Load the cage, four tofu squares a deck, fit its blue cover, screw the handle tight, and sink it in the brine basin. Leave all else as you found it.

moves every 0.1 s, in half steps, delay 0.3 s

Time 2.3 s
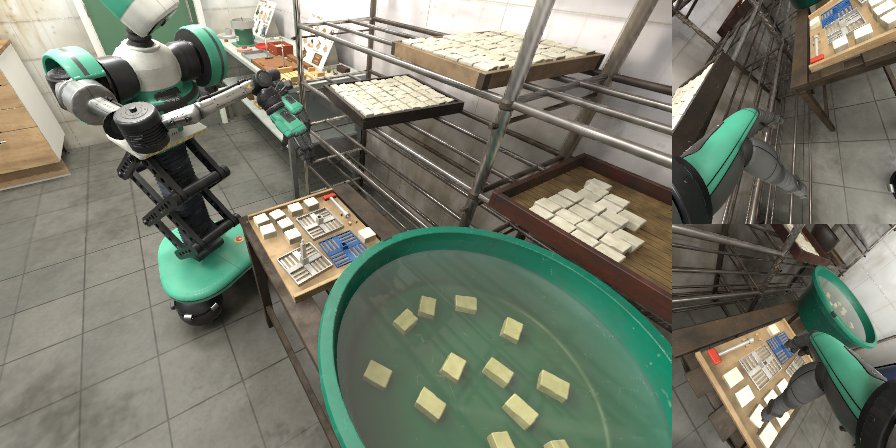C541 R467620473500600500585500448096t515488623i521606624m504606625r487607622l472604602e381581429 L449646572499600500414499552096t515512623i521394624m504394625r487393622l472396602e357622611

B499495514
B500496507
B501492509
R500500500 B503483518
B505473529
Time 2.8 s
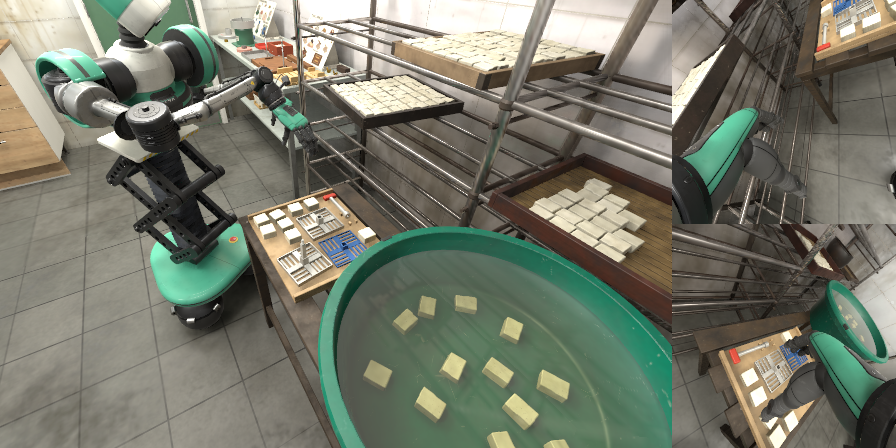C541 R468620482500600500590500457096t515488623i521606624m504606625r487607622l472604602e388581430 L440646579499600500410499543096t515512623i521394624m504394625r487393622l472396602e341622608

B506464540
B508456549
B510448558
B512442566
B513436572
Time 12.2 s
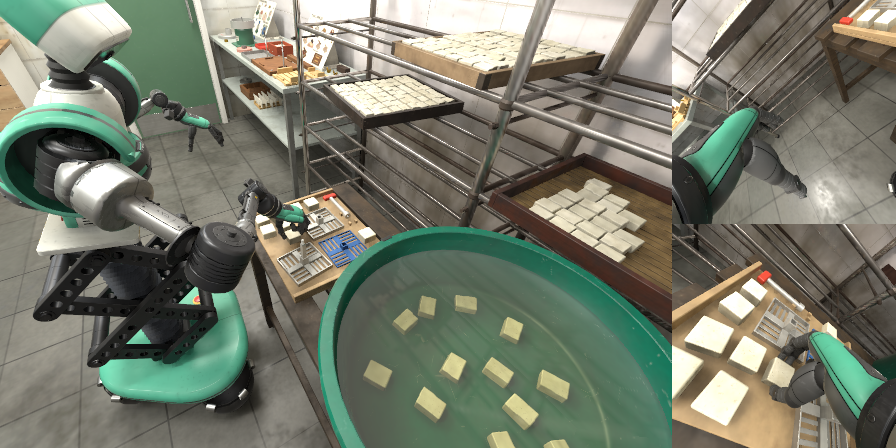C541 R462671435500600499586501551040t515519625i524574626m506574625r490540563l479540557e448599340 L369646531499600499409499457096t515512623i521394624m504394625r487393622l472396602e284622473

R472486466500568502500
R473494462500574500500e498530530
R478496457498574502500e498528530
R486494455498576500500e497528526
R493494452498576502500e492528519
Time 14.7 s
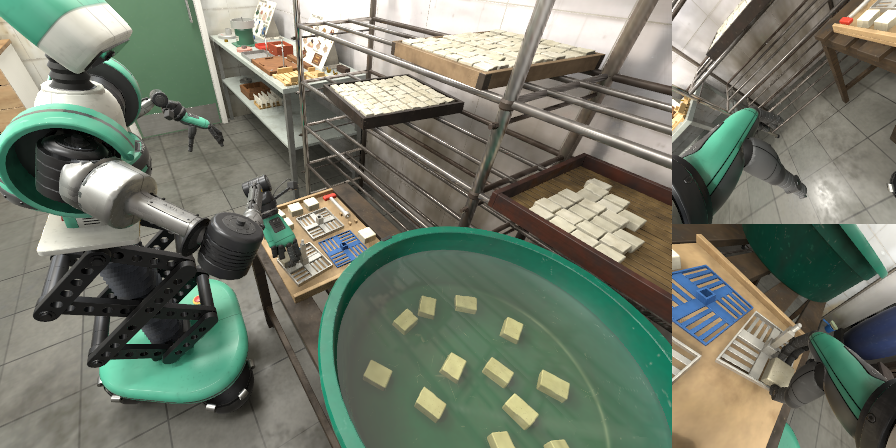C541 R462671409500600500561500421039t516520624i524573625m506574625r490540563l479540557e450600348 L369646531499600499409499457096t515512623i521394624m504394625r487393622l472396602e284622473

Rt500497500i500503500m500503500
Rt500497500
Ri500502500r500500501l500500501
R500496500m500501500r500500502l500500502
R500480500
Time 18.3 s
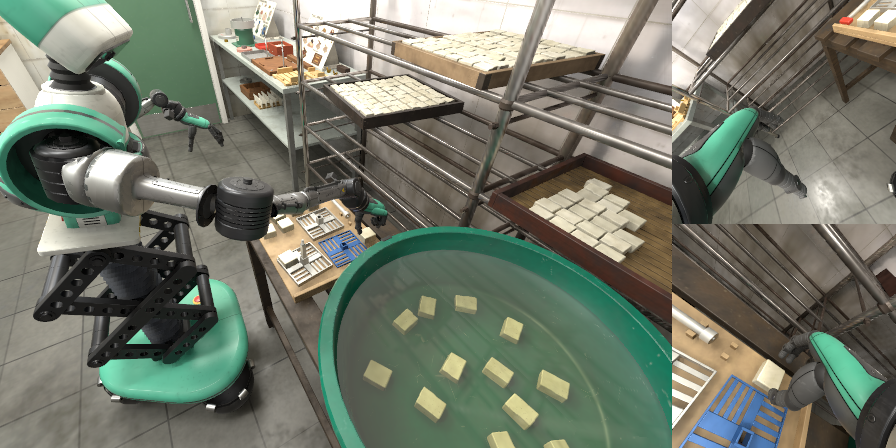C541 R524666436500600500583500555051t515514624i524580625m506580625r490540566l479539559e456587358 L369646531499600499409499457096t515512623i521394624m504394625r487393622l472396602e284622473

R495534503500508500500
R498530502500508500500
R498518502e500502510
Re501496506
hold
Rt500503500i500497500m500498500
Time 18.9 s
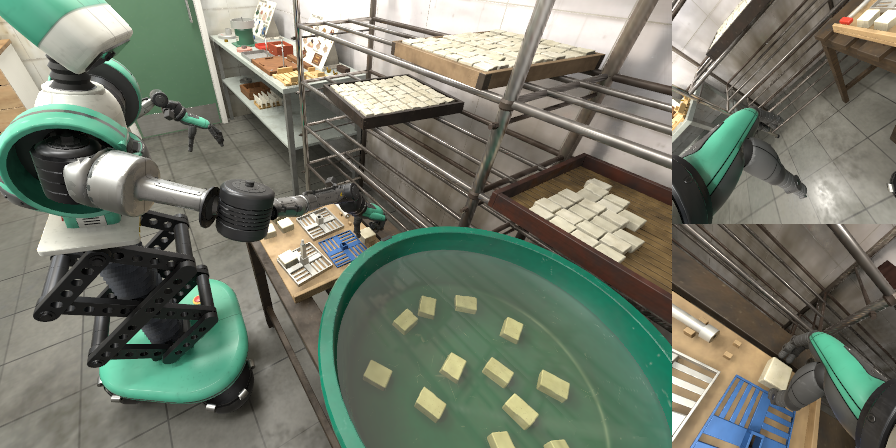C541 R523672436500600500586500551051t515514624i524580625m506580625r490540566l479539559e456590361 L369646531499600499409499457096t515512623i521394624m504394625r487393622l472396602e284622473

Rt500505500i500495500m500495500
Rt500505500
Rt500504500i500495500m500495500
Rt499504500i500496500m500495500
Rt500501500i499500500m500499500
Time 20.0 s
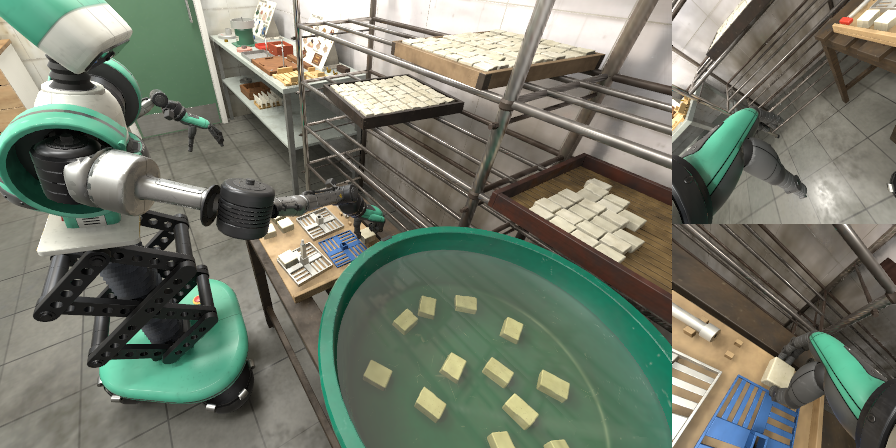C541 R523672436500600500586500550042t515518625i523575625m506575625r490540565l478539558e456589361 L369646531499600499409499457096t515512623i521394624m504394625r487393622l472396602e284622473

R500490500r500501499
R500476498
R488460490
R465454471500498500500
R440460450500496500500
R423476432500494500500
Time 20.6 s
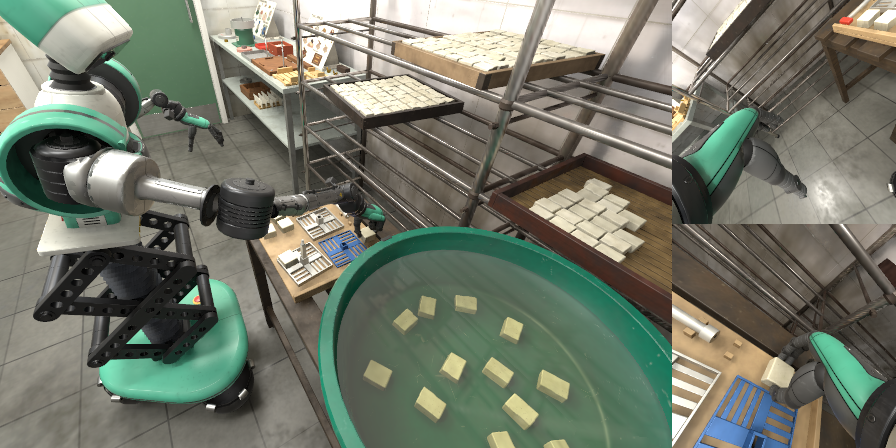C541 R523671436500600500586500550040t515519624i523574625m506574626r490541562l479540556e456588361 L369646531499600499409499457096t515512623i521394624m504394625r487393622l472396602e284622473

R411490424500492502500e467480394
R407494419500492502500e459482396
R405494421500492502500e452484401
R405496419500494502500e443484404
R405496421500494502500
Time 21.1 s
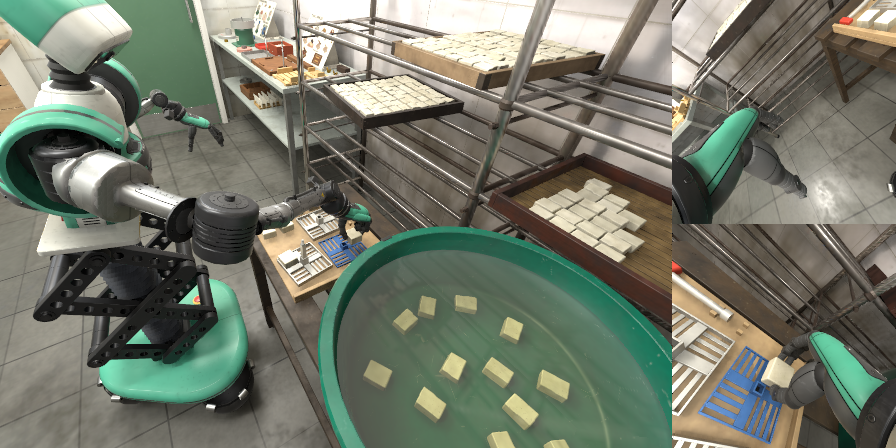C541 R509663423501600500585499553039t515519624i523574625m506574626r490541562l479540556e452583339 L369646531499600499409499457096t515512623i521394624m504394625r487393622l472396602e284622473

R407494419500494502500
R411496424500492502500
R418498429500492502500
R435504447
R458514465
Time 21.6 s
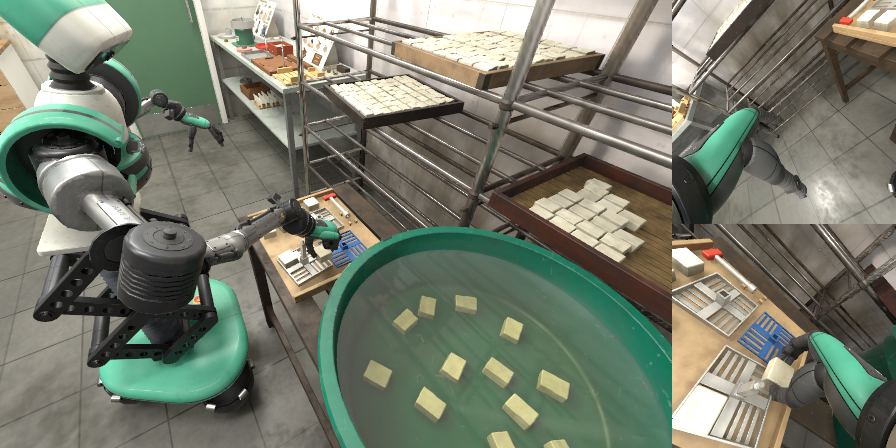C541 R486661403501600500582499558039t515520624i523574625m506574626r490541562l479540556e438579316 L369646531499600499409499457096t515512623i521394624m504394625r487393622l472396602e284622473

R479516484500498502500
hold
hold
R500500500
hold
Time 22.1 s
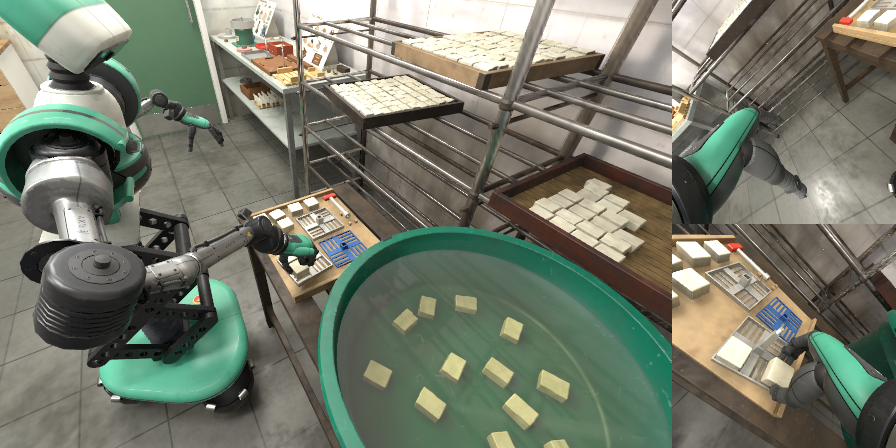C541 R472663392501600500579499561039t515520624i523574625m506574626r490541562l479540556e425577305 L369646531499600499409499457096t515512623i521394624m504394625r487393622l472396602e284622473

R500502502
R502508513
R504518521
R506524522
R505528515
R500528508
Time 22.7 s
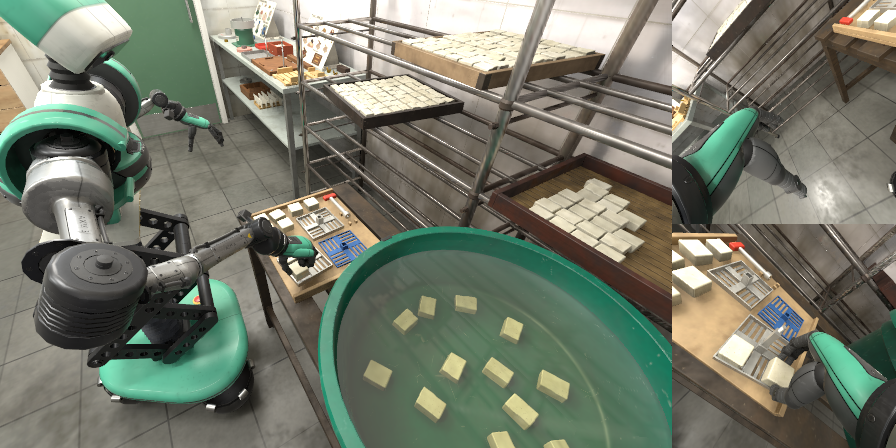C541 R472664392500600500579500561039t515520624i523574625m506574626r490541562l479540556e426578306 L369646531499600499409499457096t515512623i521394624m504394625r487393622l472396602e284622473

R500524502t501502500m500498499
R500514500t500501500m500499500
Rt500499500i500501500m500501500
Rt500499500i500502500m500502500
Rt500498500i500503500m500503500
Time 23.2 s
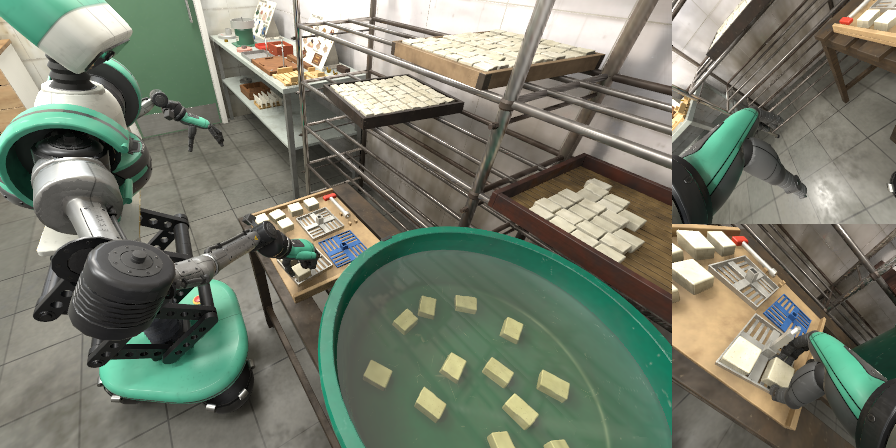C541 R473671396500600500579500561039t515520624i523574625m506573626r490541562l479540556e431580310 L369646531499600499409499457096t515512623i521394624m504394625r487393622l472396602e284622473

Rt500497500i500503500m500503500
Rt500497500i500503500m500503500
Rm500503500r500500502l500500501
Rl500500502
hold
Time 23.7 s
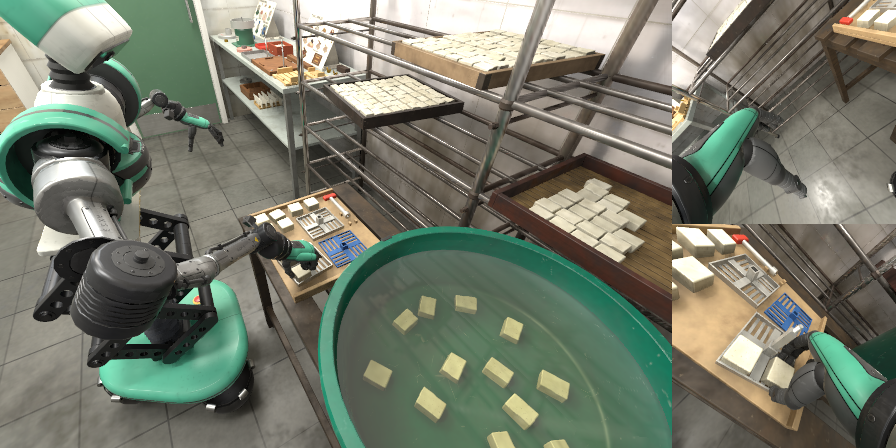C541 R473671396500600500579500561044t515517624i523577625m507576626r490541562l479540556e431581310 L369646531499600499409499457096t515512623i521394624m504394625r487393622l472396602e284622473

R498496500r500500502
R500480500l500499501
R500458500
R502426502r500499501
R502402511t500499500i500501500m500501500
R509396538500502500500
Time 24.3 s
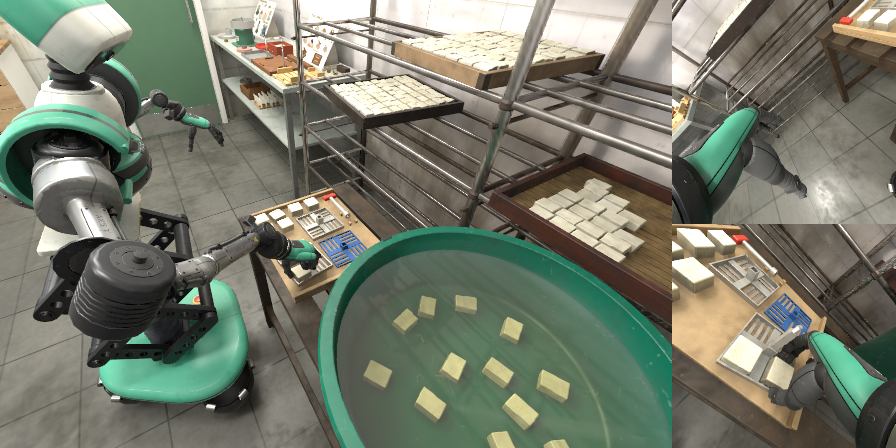C541 R473670395500600500579500561049t515515624i523578625m507579626r491541565l479540559e431580309 L369646531499600499409499457096t515512623i521394624m504394625r487393622l472396602e284622473

R515408570e543488533
R521442604500504502500e581494568
R528474621e596498596
R524494631500506500500
R521496634500506500500
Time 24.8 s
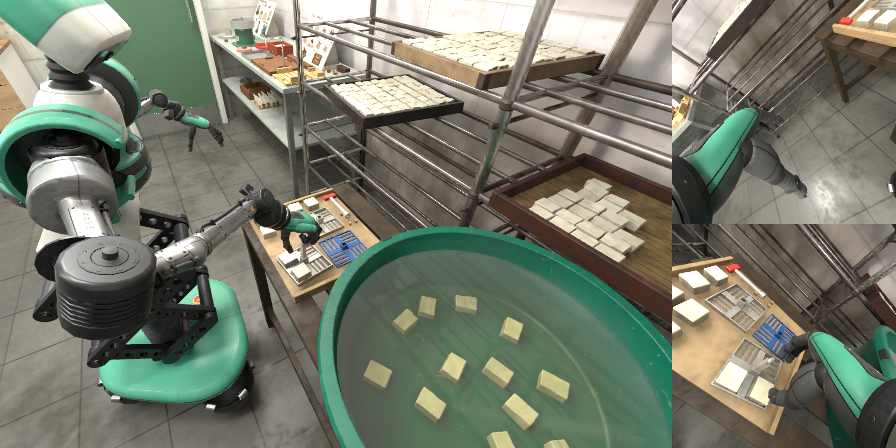C541 R474649402501600500580499560050t515515624i524579625m507580626r491540566l479539559e431576309 L369646531500600499410499457096t515512623i521394624m504394625r487393622l472396602e284622473

R511498634500506498500
R505500635500504498500e553510630
R497500634500506498500e540508632
R491500635e526510631
R486506630502506498500e514516631
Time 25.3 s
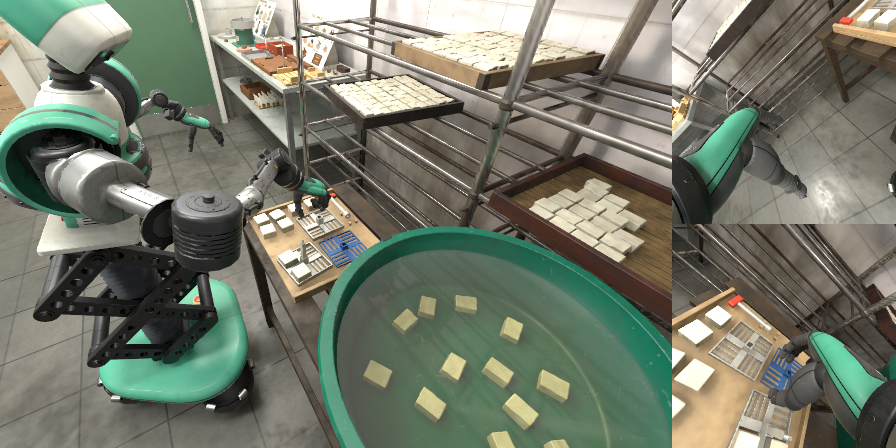C541 R479645434499600499582501557050t515514624i524579625m507580626r491540566l479539559e452578337 L369646531499600499409499457096t515512623i521394624m504394625r487393622l472396602e284622473

R483514623502506498500e501518624
R485538599e492528604
R488558573e485536581
R494574540e484540550
R498574520e487538528
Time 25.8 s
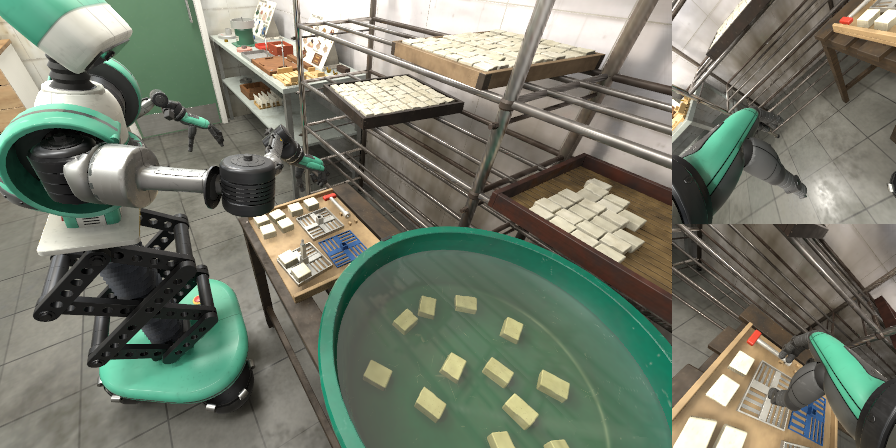C541 R477646467500600499585501553050t515514624i524579625m507580626r491540566l479539559e458581370 L369646531499600499410499457096t515512623i521394624m504394625r487393622l472396602e284622473

R501566504e489534514
R500552500e493526507
R500528498
hold
hold
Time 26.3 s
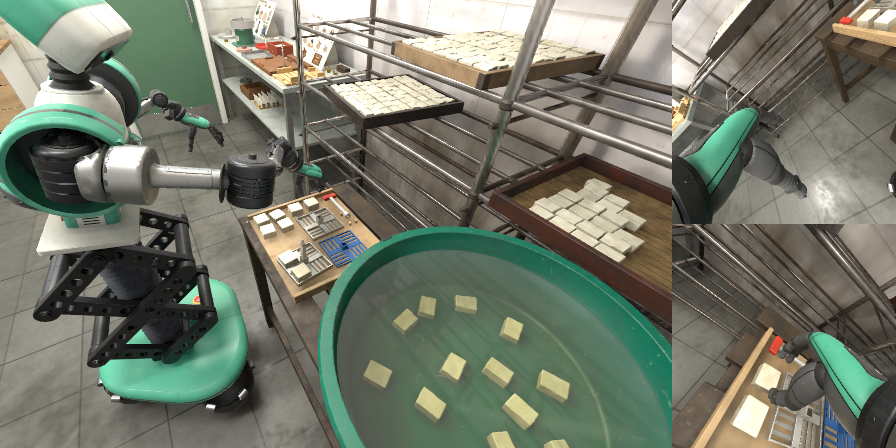C541 R475662478500600500585500553050t515514624i524579625m507580626r491540566l479539559e454589383 L369646531499600499409499457096t515512623i521394624m504394625r487393622l472396602e284622473

hold
R500512500
R502526502
R502534502500498500500
R502528502
R502518500
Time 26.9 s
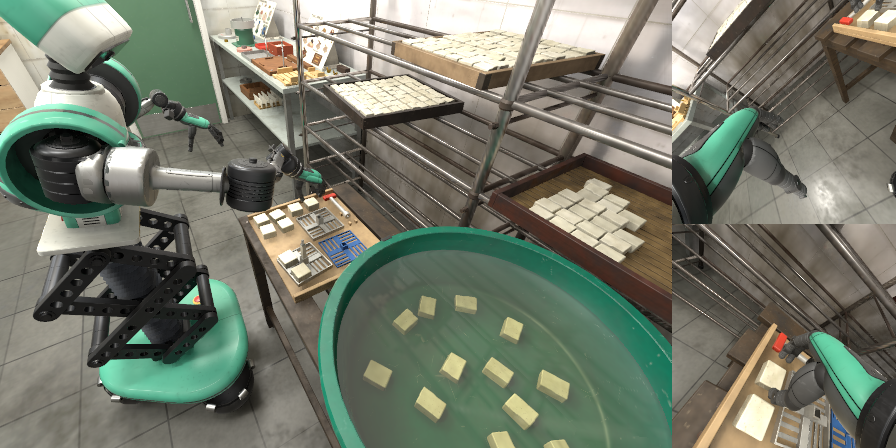C541 R475666478500600500585500552050t515514624i524579625m507580626r491540566l479539559e453591383 L369646531499600499409499457096t515512623i521394624m504394625r487393622l472396602e284622473

hold
R500500500500500500500
Rt500503500i500497500m500497500
Rt500505500i500495500m500494500
Ri500495500
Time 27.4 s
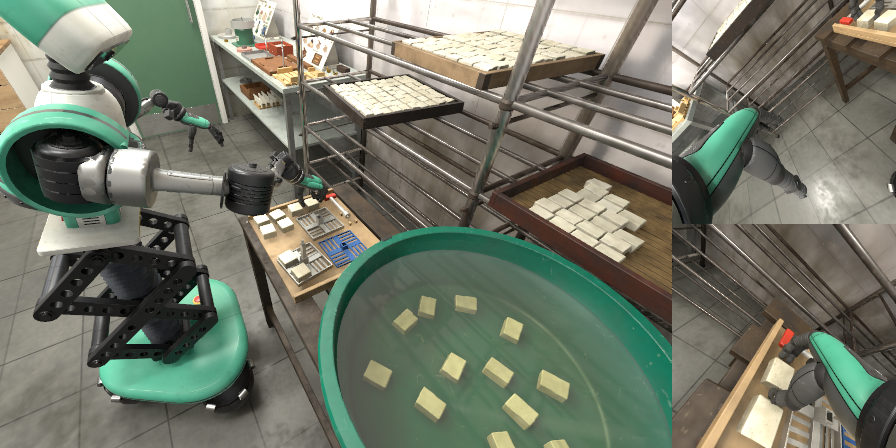C541 R475672478500600500585500553050t515514624i524579625m507580626r491540566l479539559e452595385 L369646531499600499409499457096t515512623i521394624m504394625r487393622l472396602e284622473

Rt500504500i500495500m500494500
Rt500499500i501500500m500497500
Rt500502500i500499500m500499499r499500499
Rr499501498l500500499
Rt500505500i500498500m500499500r500500497l500501498
Rt500504500m500498500r500501498
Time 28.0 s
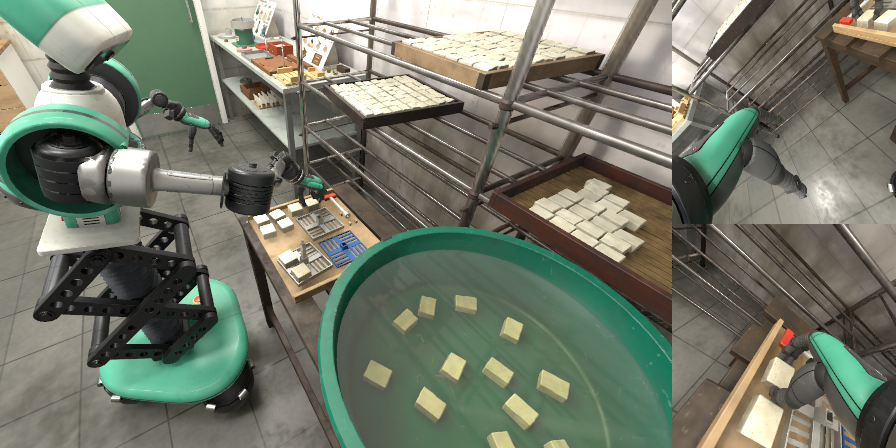C541 R475672478500600500585500553042t515517624i524574625m507574626r491540566l479539559e452594385 L369646531499600499409499457096t515512623i521394624m504394625r487393622l472396602e284622473

Rr500500498
hold
Rr500500499l501500499
R500490500
R500474500
R502450490
R504428476e519458467
R512428449500498500500e521454441
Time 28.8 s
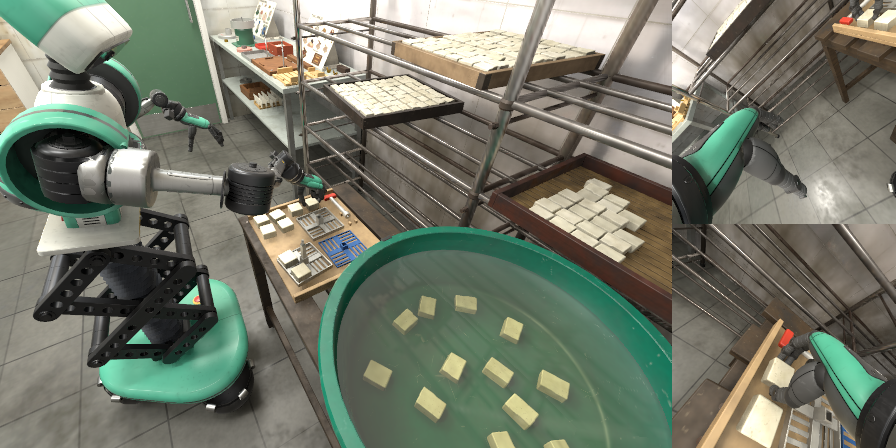C541 R475671478500600500585500553040t515519625i524574626m507574626r490541562l479540556e452594384 L369646531499600499409499457096t515512623i521394624m504394625r487393622l472396602e284622473

R516446417500496500500e519460412
R519472390500496502500t500504499i499497499m500497499e513474388
R521488380500496502500e502480382
R523498378500494502500e492484382
R523498378e481482384
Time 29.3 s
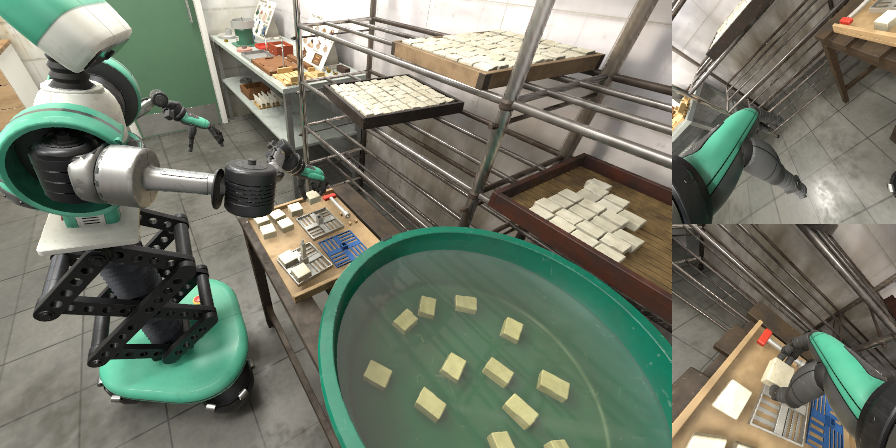C541 R478657466501600500584499555039t515519625i524574626m507573626r490541562l479540556e456586373 L369646531499600499409499458096t515512623i521394624m504394625r487393622l472396602e284621473

R521502378498496502500e473484387
R521500378498496502500e464484391
R523500378500494500500e456484398
R523500378500494500500e449484403
R521506388e449488417
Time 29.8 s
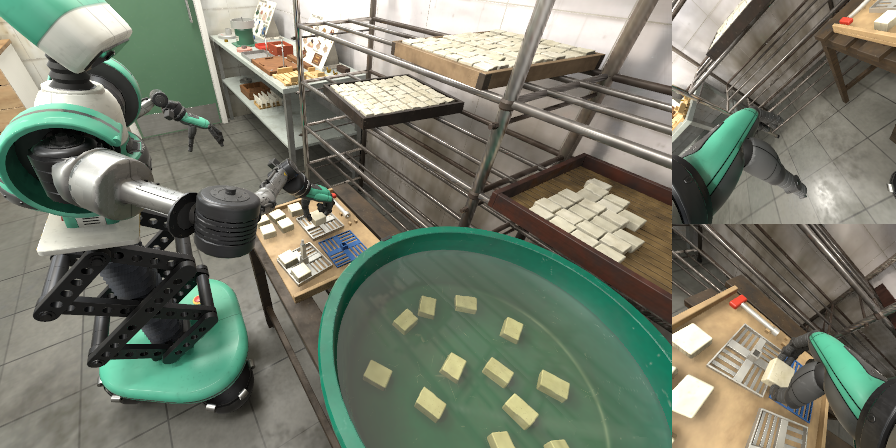C541 R484656436500600500582500558038t515520624i523572625m507572625r490541562l479540556e454581344 L369646531499600499409499457096t515512623i521394624m504394625r487393622l472396602e284622473

R517518401500498502500e453492434
R511530429500498502500
R507534461
R503530486
hold
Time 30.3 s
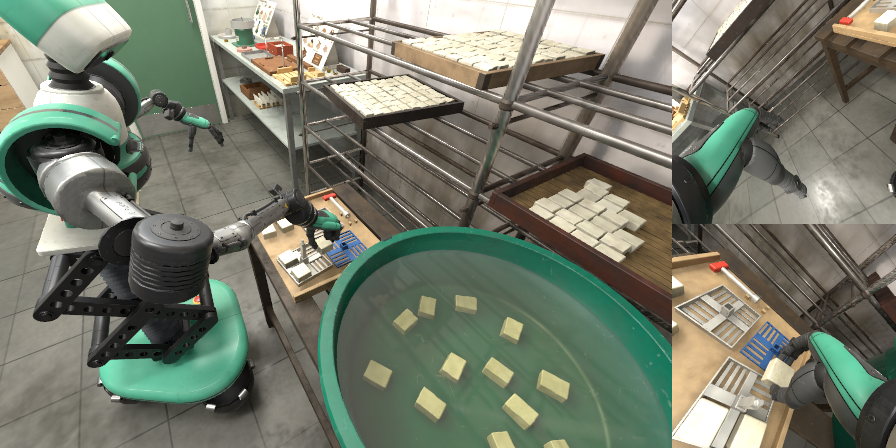C541 R489659408500600500580500561038t515520624i523572625m507572625r490541562l479540556e442578321 L369646531499600499409499457096t515512623i521394624m504394625r487393622l472396602e284622473

hold
R500498502
hold
hold
hold
R490508500
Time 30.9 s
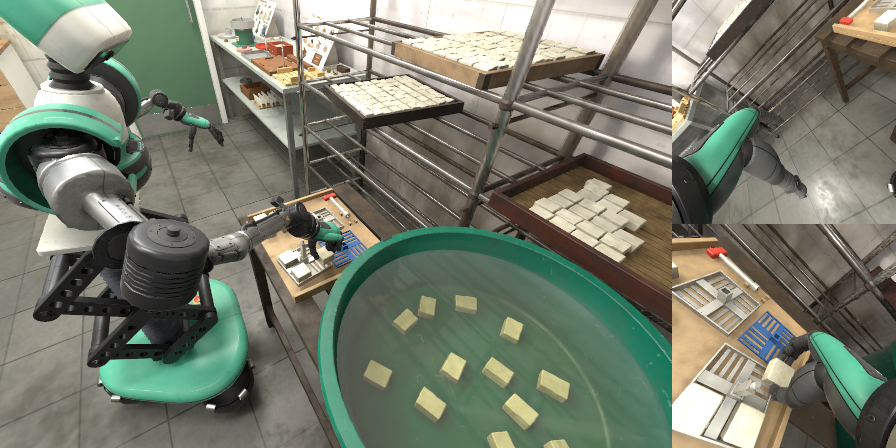C541 R490663405500600500579500561038t515520624i523572625m507572625r490541562l479540556e441579319 L369646531499600499409499457096t515512623i521394624m504394625r487393622l472396602e284622473

R479518502
R477526502
R485528501
R494528501
R498524500t500502500i500499500m500499500
R500514500t500501500i500499500
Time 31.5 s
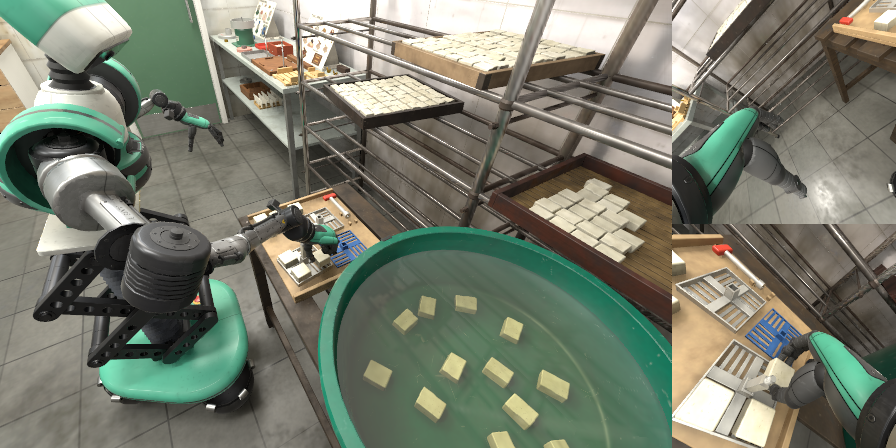C541 R486667406500600500579500561038t515520624i523572625m507572625r490541562l479540556e441581319 L369646531499600499409499457096t515512623i521394624m504394625r487393622l472396602e284622473

Rt500499500i500501500m500501500
R498500500t500499500m500502500
Rt500498500i500502500m500502500
Rt500497500i500503500m500503500
R500500500500498500500t500497500i500503500m500503500
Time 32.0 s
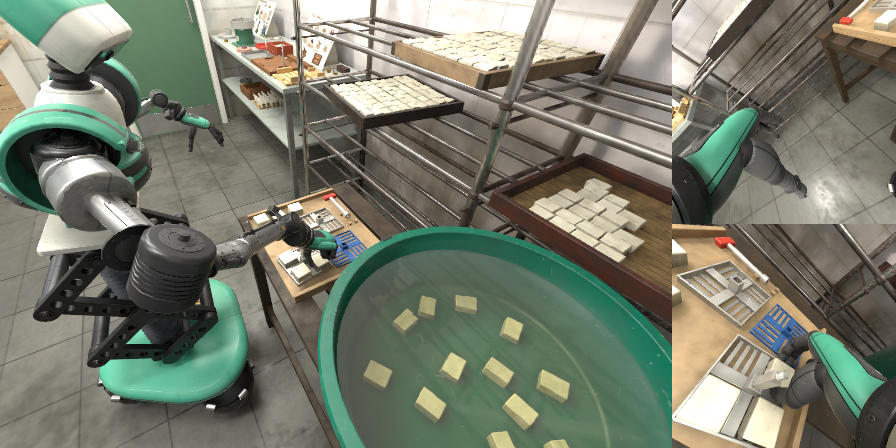C541 R486671406500600500579500561039t515519624i523573625m507573625r490541562l479540556e441583320 L369646531499600499409499457096t515512623i521394624m504394625r487393622l472396602e284622473

Rm500504500r500500501l500500501
Ri500502500r500500502l500500502
R500498500
R500496500r500500502
R500482500i500501500r500500502l500499501
R500462500
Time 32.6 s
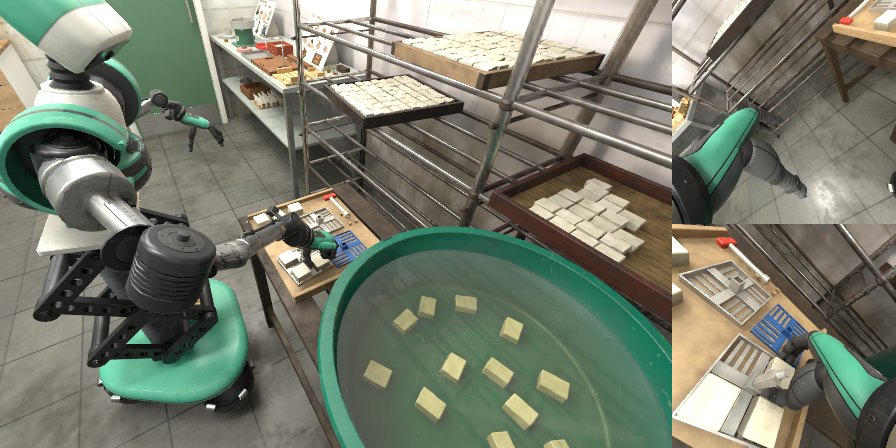C541 R486671406500600500579500562047t515516624i523577625m507578625r490540563l479540557e441582320 L369646531499600499409499457096t515512623i521394624m504394625r487393622l472396602e284622473

R502432500
R501410504t500498500i500502500m500501500l500500501
R501400527500502500500e502468498
R502406555t500499500
R506434589498506500500
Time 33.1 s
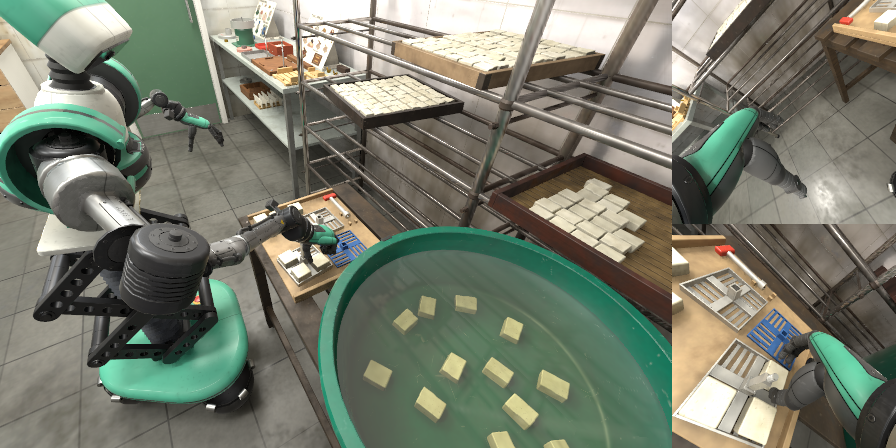C541 R486664406500600500579500562048t515515624i524578625m507579625r490540566l478539559e440580318 L369646531499600499409499457096t515512623i521394624m504394625r487393622l472396602e284622473

R505464613498510500500
R499488624500512500500
R489496624500510500500e556506612
R473500621500510500500e544506610
R458498616500510500500e534506612
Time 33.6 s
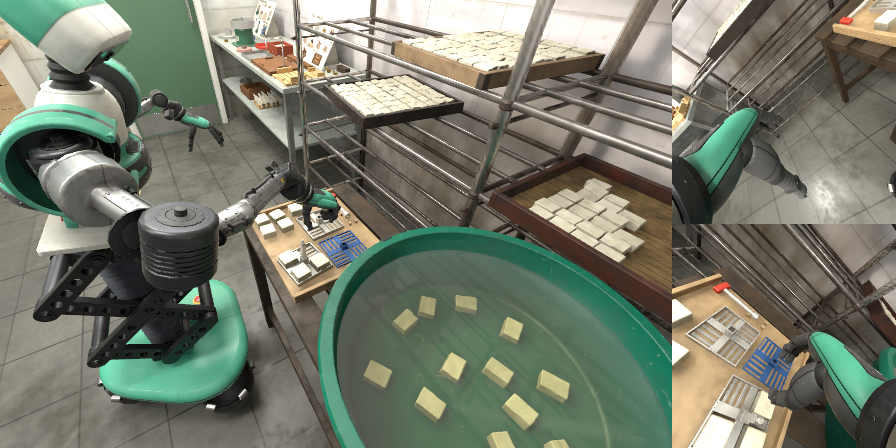C541 R487645422500600500581500558051t515514624i524580625m507580625r490540566l478539560e447576327 L369646531499600499410499457096t515512623i521394624m504394625r487393622l472396602e284622473

R441500609500510500500e523510606
R428500600500510498500e515512603
R422510589500510498500e506516599
R426522580500510498500e499522593
R440542560e492530576
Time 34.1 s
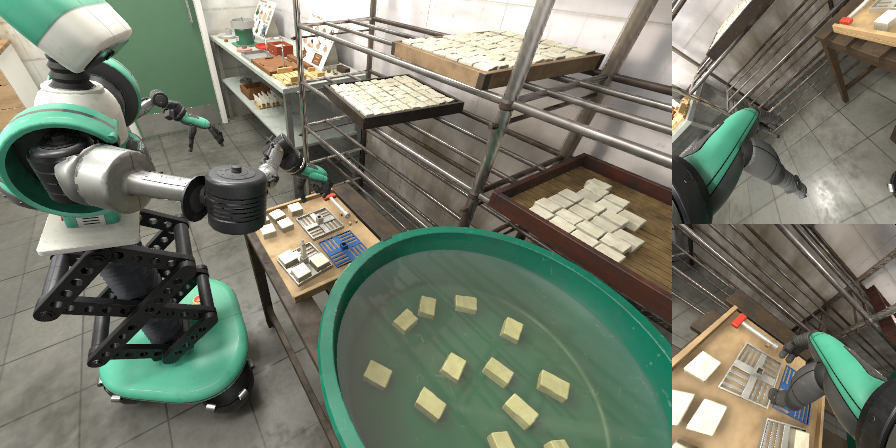C541 R479645451499600499586501551051t515514624i524580625m507580625r490540566l478539560e457577355 L369646531499600499409499458096t515512623i521394624m504394625r487393622l472396602e284621473

R458560541e490536555
R477568522e490536533
R490566510502500500500e492534519
R498558502e492528509
R500544500
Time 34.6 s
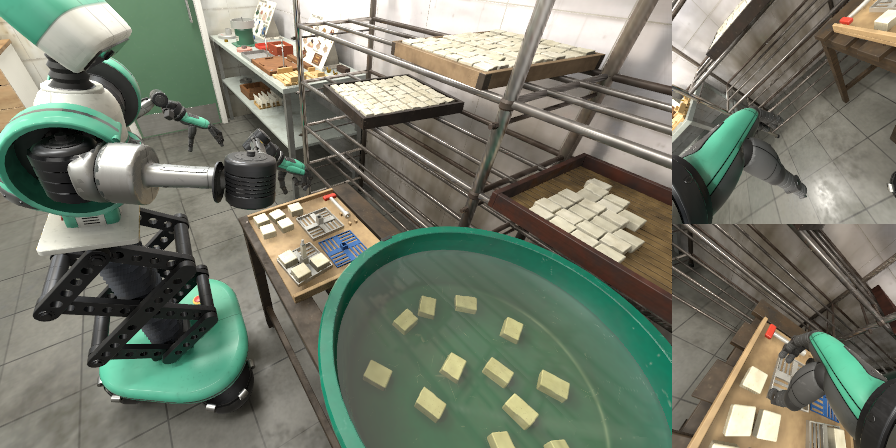C541 R462653469500600499589500545051t515514624i524580625m507580625r490540566l478539560e456584376 L369646531499600499409499457096t515512623i521394624m504394625r487393622l472396602e284621473

R500522500
hold
hold
hold
hold
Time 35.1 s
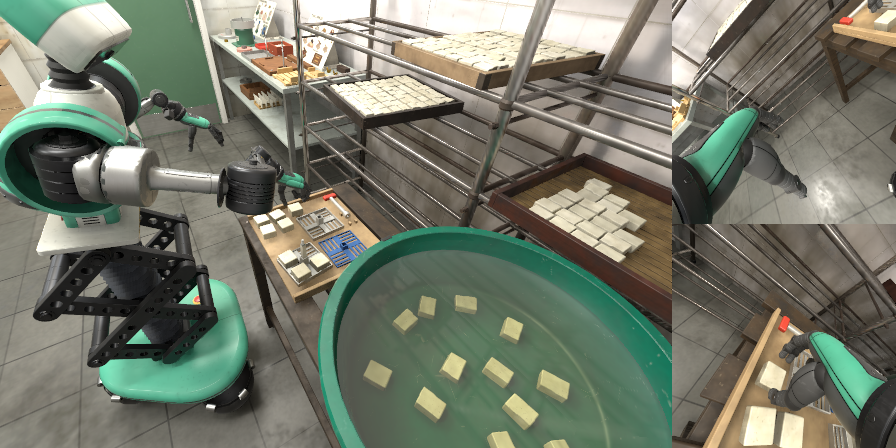C541 R461666470500600500589500545051t515514624i524580625m507580625r490540566l478539560e454590379 L369646531499600499409499458096t515512623i521394624m504394625r487393622l472396602e284621473

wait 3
R502512498
R502526498500498500500
R500534498
R500532500500498500500
R500520500
hold
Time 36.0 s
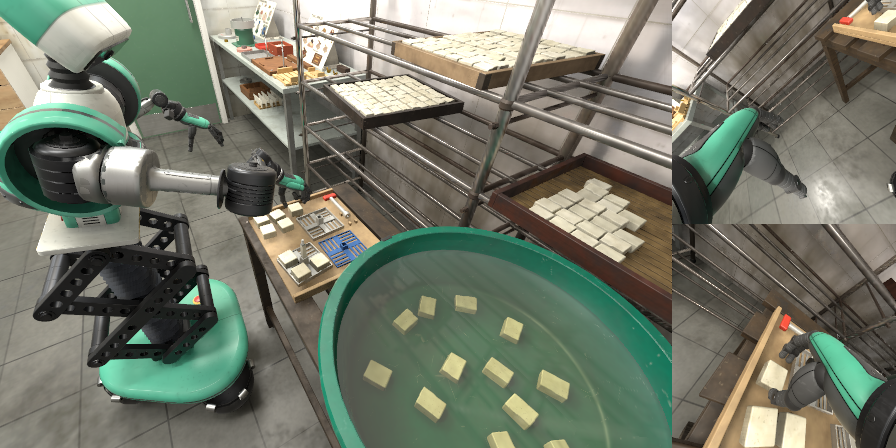C541 R461668470500600500589500545051t515514624i524580625m507580625r490540566l478539560e454591379 L369646531499600499409499457096t515512623i521394624m504394625r487393622l472396602e284621473

hold
Rt500503500i500497500m500497500
Rt500505500i500495500m500495500
Rt500505500m500495500
Rt500504500i500496500m500495500
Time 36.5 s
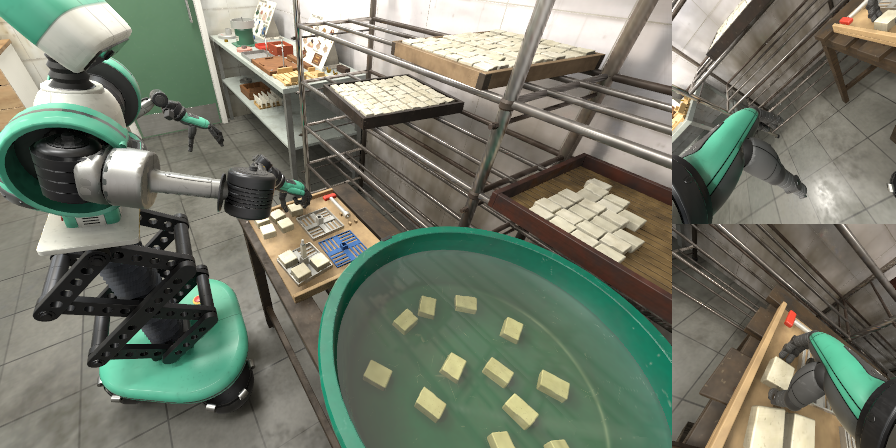C541 R461672470500600500589500546051t515514624i524580625m507580625r490540566l478539560e453594380 L369646531499600499409499457096t515512623i521394624m504394625r487393622l472396602e284621473

Rt499500500i500496500m500498500
Rt500499500i500496500m499500500
Rt500503499i500501500m499499499r500500499l501500499
Rm500498499r500500498l501500498
Rt501505500i500501500r500500497
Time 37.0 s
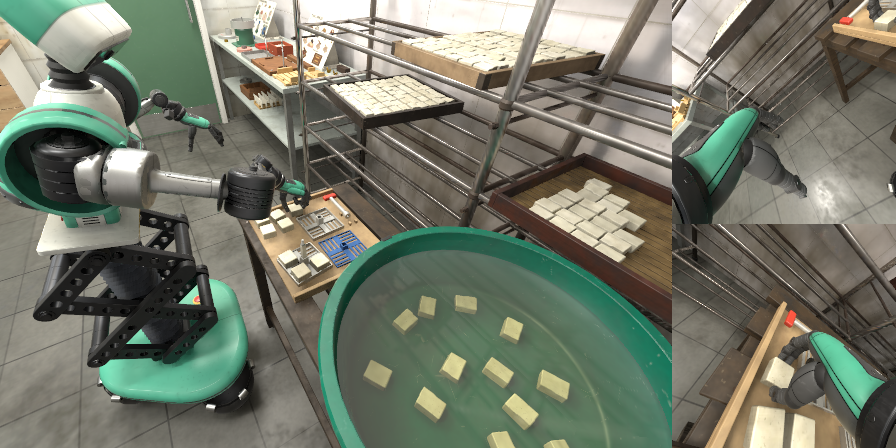C541 R461672470500600500589500546042t515517624i524574625m507574626r490540566l478539560e453594379 L369646531499600499409499457096t515512623i521394624m504394625r487393622l472396602e284621473

Rt500503500i500499500l500500498
Rt500502500
hold
Rt500502500
hold
R500490498
R500472498
R506456479500498500500e513470474
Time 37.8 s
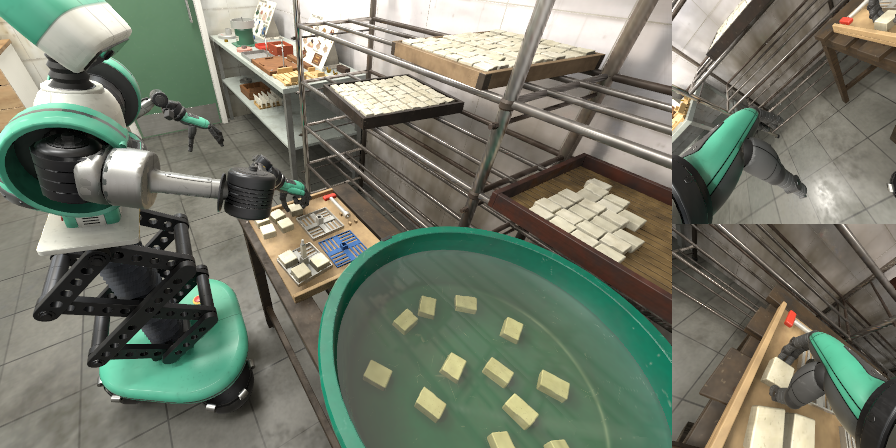C541 R461672470500600500589500546041t515519624i524575625m507574625r490540563l479539557e453594379 L369646531499600499409499457096t515512623i521394624m504394625r487393622l472396602e284621473

R516452448500494500500e517462440
R529462414500490500500e516462403
R535478389500488500500e507468379
R538488377500486502500t500502500i500499500m500498500e494470369
R536490375500486502500e482470368
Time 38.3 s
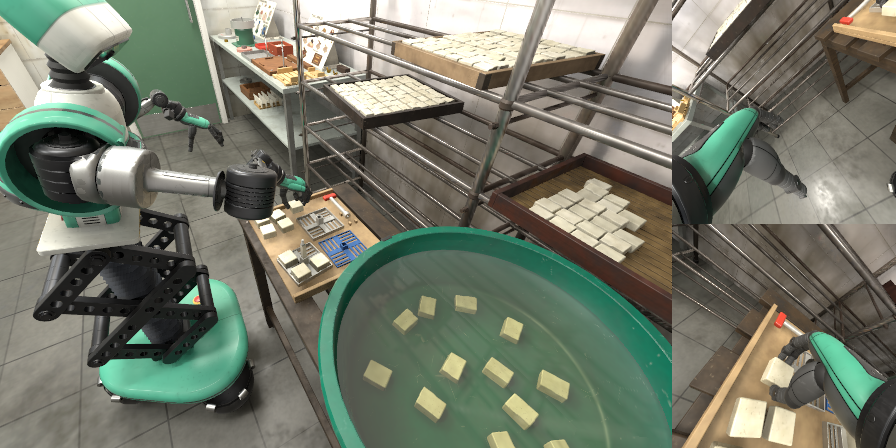C541 R463664464500600500588500548040t515519624i524574625m507574625r490540563l479539557e456589374 L369646531499600499409499457096t515512623i521394624m504394625r487393622l472396602e284621473

R535492378500486500500t500503500e471472376
R533494388500488500500i500499500m500497500e462476389
R527498411500490500500
R517510442
R508516471498498502500
